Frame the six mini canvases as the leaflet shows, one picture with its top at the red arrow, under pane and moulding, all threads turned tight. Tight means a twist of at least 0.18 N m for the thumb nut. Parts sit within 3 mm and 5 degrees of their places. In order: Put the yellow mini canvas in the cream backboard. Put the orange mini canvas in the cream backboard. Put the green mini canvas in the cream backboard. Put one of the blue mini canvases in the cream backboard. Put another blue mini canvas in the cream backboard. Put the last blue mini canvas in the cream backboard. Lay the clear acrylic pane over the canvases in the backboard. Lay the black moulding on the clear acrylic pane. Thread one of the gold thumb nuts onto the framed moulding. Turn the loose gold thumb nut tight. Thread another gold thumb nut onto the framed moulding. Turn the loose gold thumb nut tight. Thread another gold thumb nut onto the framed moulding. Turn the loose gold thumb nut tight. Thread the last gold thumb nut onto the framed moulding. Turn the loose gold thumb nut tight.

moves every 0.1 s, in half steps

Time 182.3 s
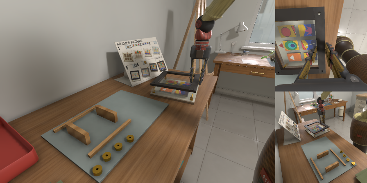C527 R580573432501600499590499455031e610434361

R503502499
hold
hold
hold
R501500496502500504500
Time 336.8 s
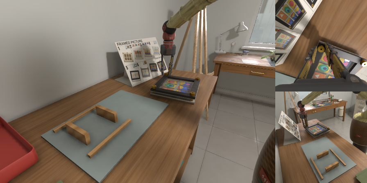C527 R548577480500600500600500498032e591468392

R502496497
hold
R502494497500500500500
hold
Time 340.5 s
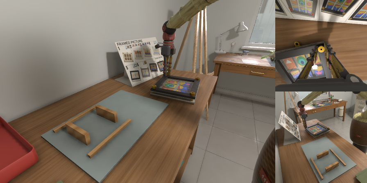C527 R548578480500600500562500578023e591468392

hold
Re495528504
hold
hold
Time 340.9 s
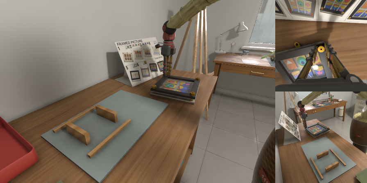C527 R548578480500600500563500578031e591469392

hold
hold
hold
hold
R502496497500450500500
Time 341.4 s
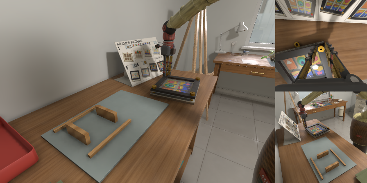C527 R548578480500600500562500578032e591469392

R502496497500400500500
R501496498500374500500
R499496497500374500500
R501496496500372500500
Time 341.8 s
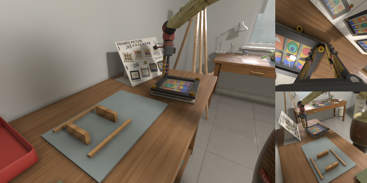C527 R548578480500600500490500600032e591469392

R502496497499372502500
R502494497499372502500
R501494498499372502500
R502496497500372500500
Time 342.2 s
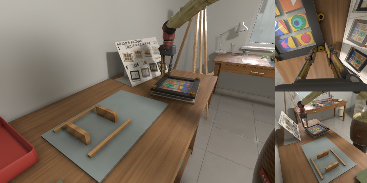C527 R548578480500600500416500554032e591469392

R502496497500374500500
R502496497500374500500
R501496498500372500500
R502496497500372500500
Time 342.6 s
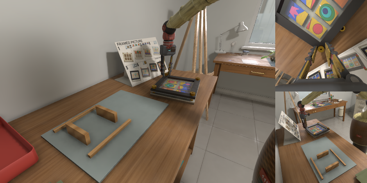C527 R548578480500600500405500468032e591469392

R502496497499372502500
R502494497499372502500
R501496498500372500500
R501496498500372500500
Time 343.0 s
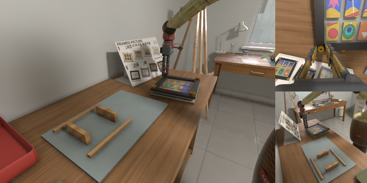C527 R548578480500600500467500406032e591469392

R499496497500372500500
R502496497499374502500
R502496497499374502500
R502496497502372501500
